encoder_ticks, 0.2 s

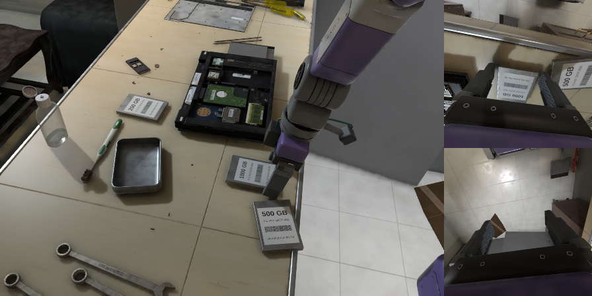R joints -31 30 3 87 -19 75 40, 429 15 256, 0 0 -100, 0 100 0, 94. L joints 19 20 -24 126 -44 21 89, 290 440 18, 0 17 -99, -100 0 0, 82. Torso joints 365. Camera -192 468 553, 69 11 -71, 21 -98 5
1699,2394,2083,3033,1834,2905,2507,94,2264,2275,1777,3481,1551,2289,3058,82,365

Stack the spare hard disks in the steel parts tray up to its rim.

1699,2394,2083,3033,1834,2905,2507,94,2264,2276,1776,3481,1550,2288,3059,58,365
